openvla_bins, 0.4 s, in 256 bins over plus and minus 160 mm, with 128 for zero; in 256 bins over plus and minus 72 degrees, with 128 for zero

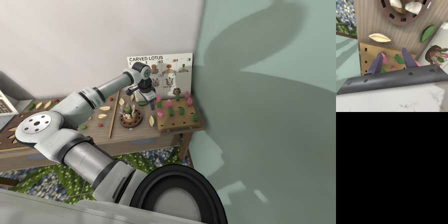R -107 -41 668, 4 63 78, -59 -61 52, 52. Base. Camera 1389, 0 -65 -76

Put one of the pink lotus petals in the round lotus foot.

147 130 126 128 182 191 121 128 128 128
